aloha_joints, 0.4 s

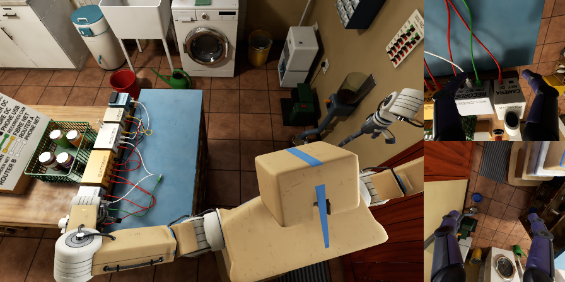R joints 11 131 7 129 -73 42 44, 227 -438 266, 0 0 -100, 0 100 0, 126, tips 0 -74 146, 0 74 147. L joints 4 123 -45 106 -41 11 78, 210 655 104, 8 18 -98, -92 40 0, 102, tips 0 60 146, 0 -59 147. Torso joints 567. Base. Camera -54 227 1077, 47 -9 -88, -24 -97 -3
[0.076, 2.152, -0.785, 1.858, -0.708, 0.187, 1.370, 0.81, 0.000, 0.060, 0.146, 0.000, -0.059, 0.147, 0.186, 2.293, 0.115, 2.256, -1.280, 0.733, 0.775, 1.00, 0.000, -0.074, 0.146, 0.000, 0.074, 0.147, 0.567, 0.000, 0.000, 0.000]

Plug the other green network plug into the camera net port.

[0.056, 2.161, -0.749, 1.948, -0.661, 0.133, 1.214, 0.59, 0.000, 0.049, 0.146, 0.000, -0.040, 0.146, 0.185, 2.292, 0.114, 2.257, -1.280, 0.731, 0.776, 1.00, 0.000, -0.074, 0.146, 0.000, 0.074, 0.147, 0.567, 0.000, 0.000, 0.000]
